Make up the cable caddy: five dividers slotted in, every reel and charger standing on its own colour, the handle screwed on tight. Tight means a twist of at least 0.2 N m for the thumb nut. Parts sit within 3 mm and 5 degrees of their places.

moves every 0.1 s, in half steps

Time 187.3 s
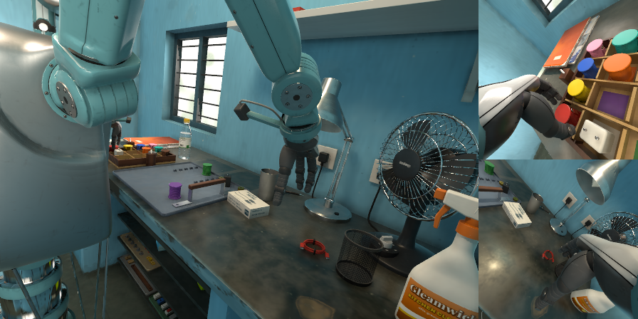C515 R534542363500600500560500580096t515488623i521606624m504606625e474449315 L362575539496600503526504404057t516492624i521420625m504420626e303522484

L500446500t500495500
L500456500
L500470500t500497500
hold
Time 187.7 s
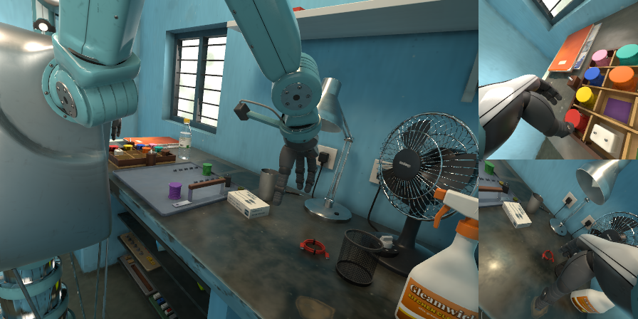C515 R534542363500600500560500580096t515488623i521606624m504606625e474449315 L361566539496600503526504404053t516488624i521420625m504420626e302519484

hold
hold
B500499496
B500498484
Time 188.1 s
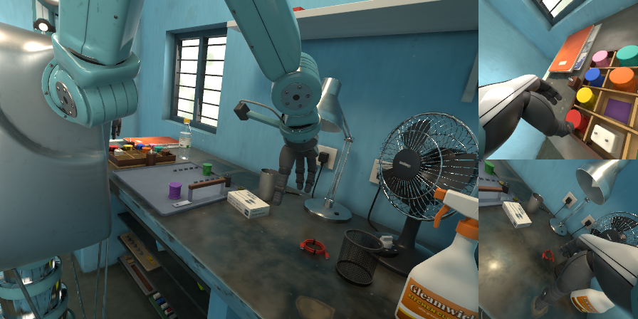C515 R534542363500600500561500580096t515488623i521606624m504606625e474449314 L362566539496600503526504403052t516487624i521420625m504420626e303519484

B499496468
B498494454
B498492443
B498491435
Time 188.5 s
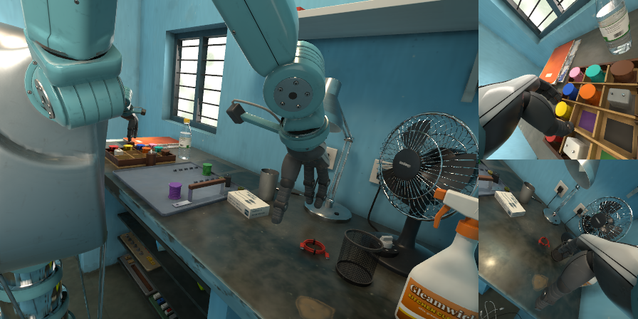C515 R532542342500600500570500571096t515488623i521606624m504606625e466449302 L385566539496600504513504401052t516487624i521420625m504420626e319519493

B498490432
B498491435
B499492442
L498500501500500500500 B499494453
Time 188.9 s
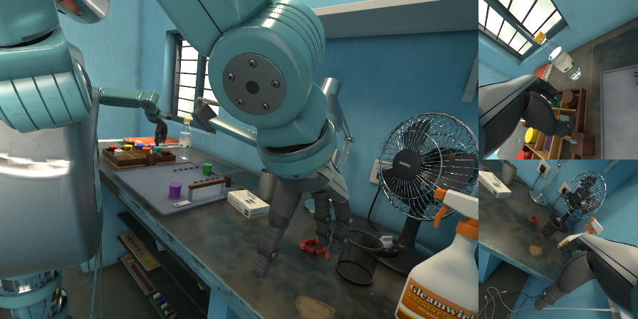C515 R525542311500600500583500556096t515488623i521606624m504606625e452449285 L419565533497600504493504400052t516487624i521420625m504420626e346519501

B499495467
B499498483
hold
hold
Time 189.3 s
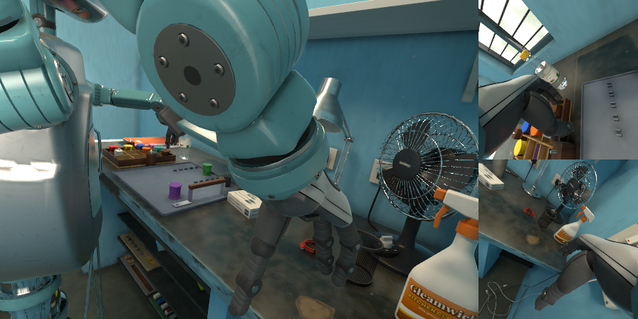C515 R521542301500600500586500550096t515488623i521606624m504606625e447449280 L430565530497600505487504401052t516487624i521420625m504420626e354519503

hold
hold
hold
hold
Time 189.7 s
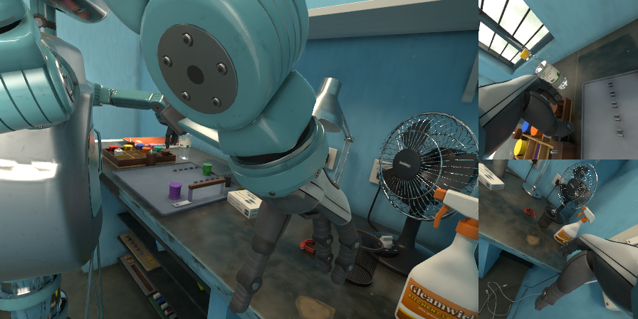C515 R521542302500600500586500550096t515488623i521606624m504606625e447449280 L430565530497600505487504401052t516487624i521420625m504420626e354519503

L504500498500502500500
L524500485500508500500
L549500472500516500500
L565500463500526500500
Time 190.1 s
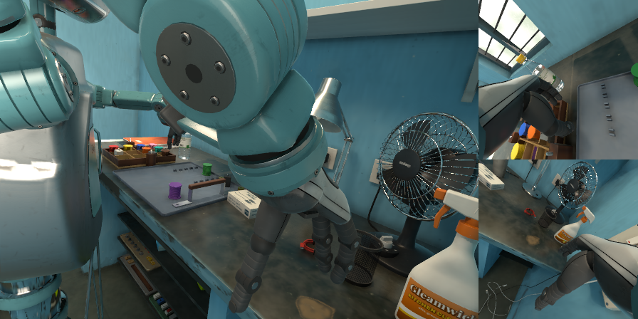C515 R521542302500600500586500550096t515488623i521606624m504606625e447449280 L435565527497600505481504402052t516487624i521420625m504420626e358522503

L569500459497534499500
L568500460497536499500
L562500462499536498500
L557500466499538498500
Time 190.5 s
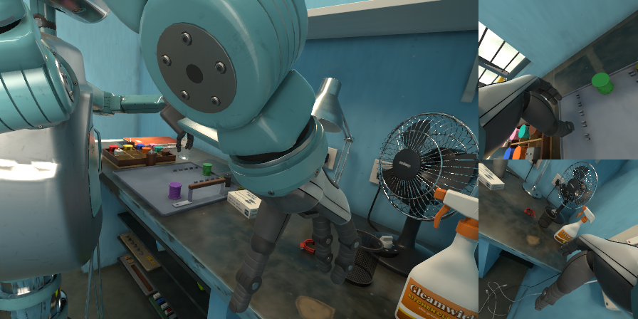C515 R521542302500600500586500550096t515488623i521606624m504606625e447449280 L449565519499600504457503410052t516487624i521420625m504420626e366527503

L554500468498538501500
L553500471498536501500
L553500471499536498500
L550500470499536498500
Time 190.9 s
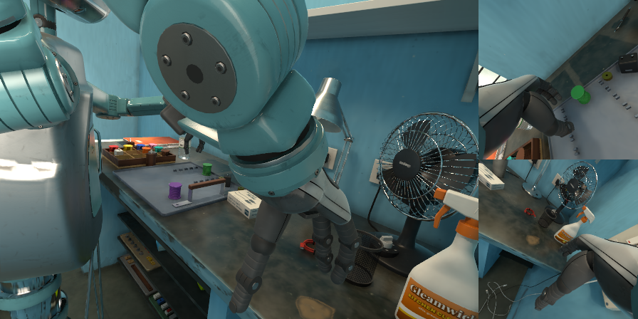C515 R521542302500600500586500550096t515488623i521606624m504606625e447449280 L461566512500600503434502425052t516487624i521420625m504420626e373530503

L550500470497536499500
L551500471497536499500
L551500471497536499500
L551500471500538500500e534500498
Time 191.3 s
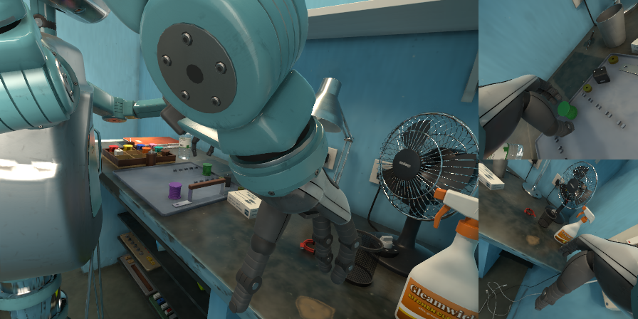C515 R521542302500600500586500550096t515488623i521606624m504606625e447449280 L471565506500600502416501445052t516487624i521420625m504420626e379532502

L552500469500538500500
L554498468497536499500
L556500467497536499500
L559500466498536501500
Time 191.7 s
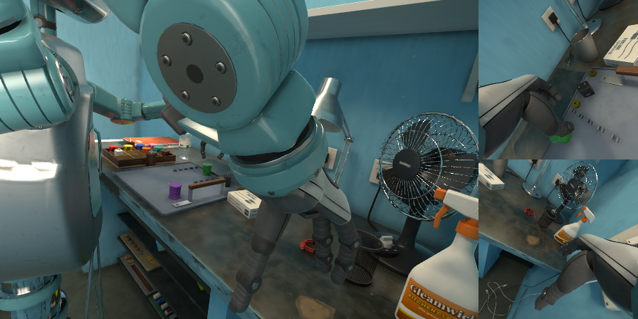C515 R521542302500600500586500550096t515488623i521606624m504606625e447449280 L483566499501600501405501470052t516487624i521420625m504420626e389532501

L563502464500536500500
L568514460500536500500
L568526460498534501500
L551536471498524501500
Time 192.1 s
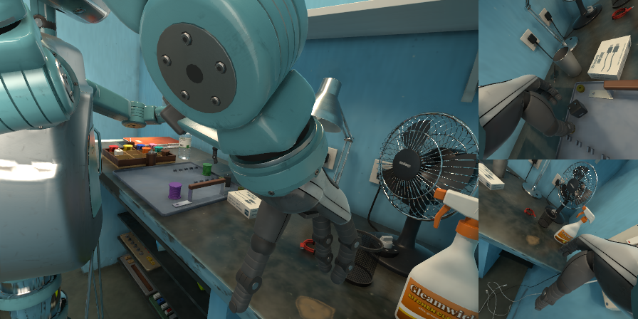C515 R521542302500600500586500550096t515488623i521606624m504606625e447449280 L497568491500600500400500496052t516487624i521420625m504420626e402534496

L530544483500512500500
L512532493
L504512498501502497500
hold
